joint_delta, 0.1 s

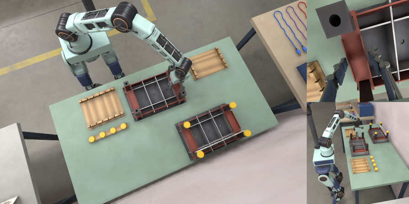R joints -56 56 -14 72 15 54 40, 440 456 900, 0 0 -100, -2 -100 0, 60. Torso joints 409. Base. Camera 723 160 2031, -20 10 -98, 38 92 2

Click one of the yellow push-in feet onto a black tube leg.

R501502500498500502500505 B500500500
